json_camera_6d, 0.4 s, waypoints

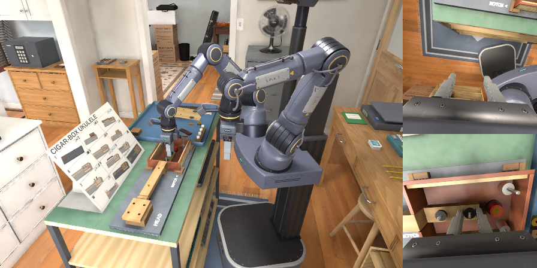R -146 84 1241, 1 86 51, 21 -50 84, 27. L 88 53 868, 2 86 51, 16 -51 85, 58. Base. Camera 1606, -2 -86 -51
{"right": {"position": [-0.146, 0.084, 1.241], "rotation": [-0.978, -0.095, 0.185, 0.208, -0.500, 0.840], "gripper": 0.027}, "left": {"position": [0.088, 0.053, 0.868], "rotation": [-0.987, -0.070, 0.146, 0.161, -0.508, 0.846], "gripper": 0.058}, "base": [0.000, 0.000, 0.000]}

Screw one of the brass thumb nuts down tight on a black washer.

{"right": {"position": [-0.146, 0.076, 1.238], "rotation": [-0.978, -0.094, 0.186, 0.208, -0.502, 0.840], "gripper": 0.031}, "left": {"position": [0.088, 0.053, 0.868], "rotation": [-0.987, -0.070, 0.146, 0.161, -0.508, 0.846], "gripper": 0.058}, "base": [0.000, 0.000, 0.000]}
